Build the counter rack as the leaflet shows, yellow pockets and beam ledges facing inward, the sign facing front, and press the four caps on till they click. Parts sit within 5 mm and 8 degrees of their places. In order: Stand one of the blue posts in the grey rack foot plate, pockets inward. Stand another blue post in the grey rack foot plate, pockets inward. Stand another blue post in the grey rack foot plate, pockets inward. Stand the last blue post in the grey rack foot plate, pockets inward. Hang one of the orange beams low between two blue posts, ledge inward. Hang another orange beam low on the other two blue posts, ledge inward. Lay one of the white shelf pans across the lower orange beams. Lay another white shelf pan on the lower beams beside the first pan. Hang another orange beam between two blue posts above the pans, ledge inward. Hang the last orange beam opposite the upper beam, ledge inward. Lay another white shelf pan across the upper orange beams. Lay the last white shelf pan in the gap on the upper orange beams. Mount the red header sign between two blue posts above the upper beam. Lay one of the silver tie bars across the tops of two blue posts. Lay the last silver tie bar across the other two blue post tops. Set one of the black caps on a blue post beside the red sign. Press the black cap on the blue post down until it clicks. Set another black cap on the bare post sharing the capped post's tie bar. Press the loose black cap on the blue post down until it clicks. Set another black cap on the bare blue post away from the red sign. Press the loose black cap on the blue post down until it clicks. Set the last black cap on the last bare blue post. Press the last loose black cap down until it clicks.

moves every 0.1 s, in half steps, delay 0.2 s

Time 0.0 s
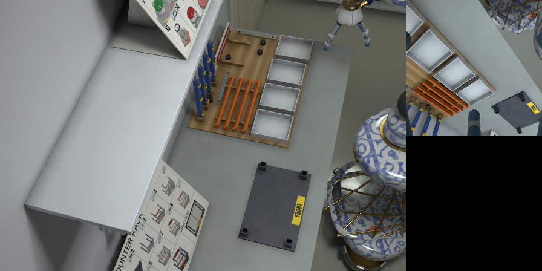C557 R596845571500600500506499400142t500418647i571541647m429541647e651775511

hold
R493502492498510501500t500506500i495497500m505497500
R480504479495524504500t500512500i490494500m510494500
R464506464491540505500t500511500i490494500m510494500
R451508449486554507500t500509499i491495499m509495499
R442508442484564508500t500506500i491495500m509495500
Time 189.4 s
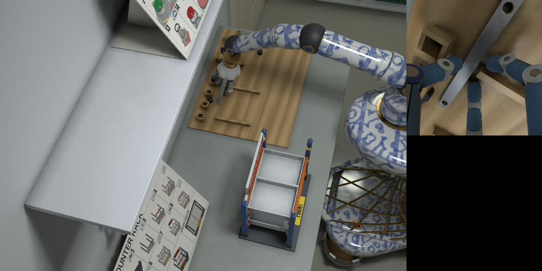C557 R490915579484599505594517472032t500476646i521512646m479512646e562813542

R500500500
Rt500505500i496498500m503498500
Rt500505500i496497500m504498500
Rt500505500i496497500
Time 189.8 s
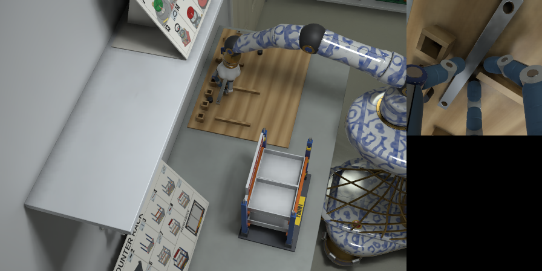C557 R490915579484599505594517472025t500480646i518511646m481511646e562813542

Rt500505500i496497500m504498500
Rt500505500i499500500m504498500
Rt500505500
Rt500506499i500500499m504498500
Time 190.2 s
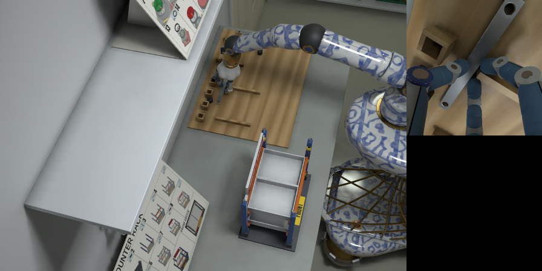C557 R490915579484599505594517472016t500485647i514508647m485509646e562813542

Rt500506499m504497500
Rt500501500
Rt500501499m505496499
Rm505495499
Rm505495499
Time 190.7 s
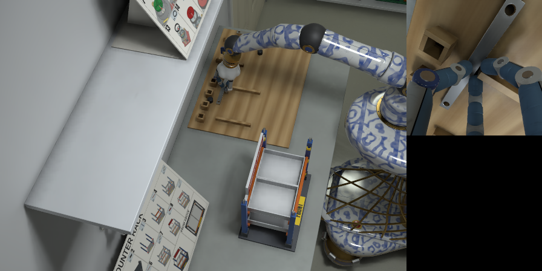C557 R490915579483598505594517472012t500489648i515509647m489508647e562813542

Rt500505498i496498499m504495497
R500502500t500509496i491495496m509493494
Rt500513494i487493493m514490490
Rt500513493i487493492
hold
Rm513489491
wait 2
R500500500
R500498500
R500496500
R500490500
R500474500
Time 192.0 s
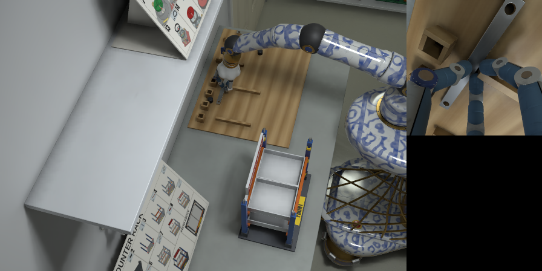C557 R490915579484599505594517472010t500488647i513508646m492508647e562813542

R500458500t500513494i488492493
R502454499
R502464499
R500478500
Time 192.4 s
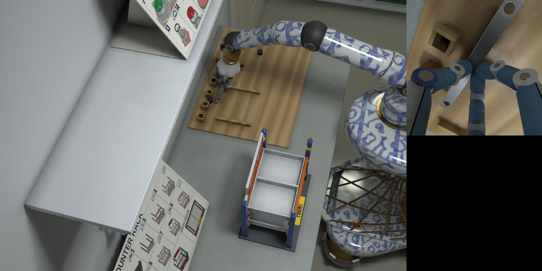C557 R490909579483598505594517472005t500488647i508507644m496507645e563809541

hold
hold
hold
R502484480500494500500
R504468456500488500500
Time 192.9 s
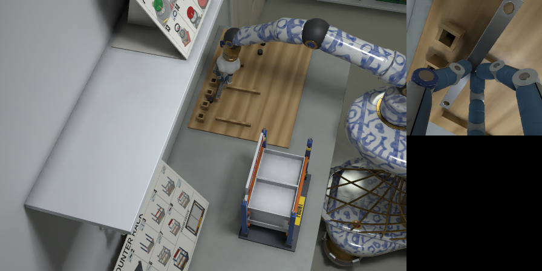C557 R490905579484599505594517472005t500488648i508507644m496507645e564806541

R505450430501484497500
R507438411501480496500
R508432400499476496500
R507430398499474496500
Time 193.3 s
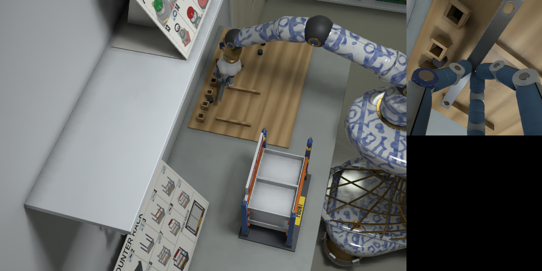C557 R490899571484599504596517479005t500488648i508507644m496507645e565798536

R506430396499474496500
R506432396499472496500
R506432396499472496500e527454463
R504430397499472496500
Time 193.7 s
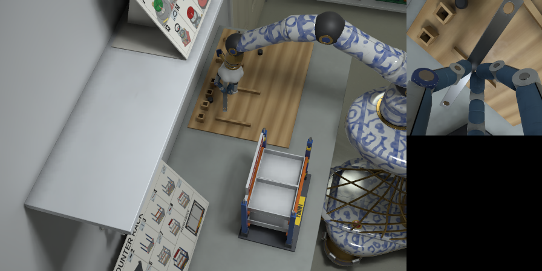C557 R492884549485599501599515497005t500488648i508507644m496507645e569784524

R502430398499472498500
R502430398497472499500
R501430398497472497500
R501430398499472496500
